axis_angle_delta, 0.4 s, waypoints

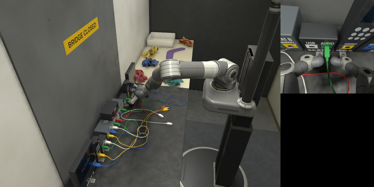R 689 -51 49, 71 -6 -71, -2 -100 6, 14, tips 0 -20 157, 30 126 156, 0 17 161, -30 126 155. Camera 225 1206 1047, 24 -78 -58, -96 -27 -3

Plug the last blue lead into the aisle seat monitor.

position: -2.6 -2.0 2.8; rotation: -0.01 0.94 0.35 0.1; gripper: 3.0; thumb: 0.0 -0.7 0.0; index: 0.0 -0.1 0.1; middle: 0.0 0.8 -0.1; ring: 0.0 0.0 0.1
